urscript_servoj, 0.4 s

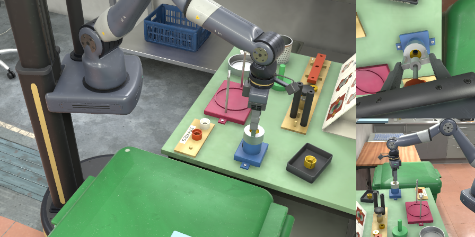R joints 32 50 54 -1 77 161, 548 -316 988, -1 1 -100, -22 -97 0, 56. Torso joints 510. Base. Camera 387 -1291 1768, -4 78 -63, 100 6 0
servoj([0.5573, 0.8656, 0.9464, -0.0097, 1.3391, 2.8117])
rq_move(126)
set_torso([0.510])
set_base([0.000, 0.000, 0.0000])

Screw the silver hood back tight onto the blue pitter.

servoj([0.5577, 0.8689, 0.9421, -0.0102, 1.3428, 2.7655])
rq_move(101)
set_base([0.000, 0.000, -0.0001])
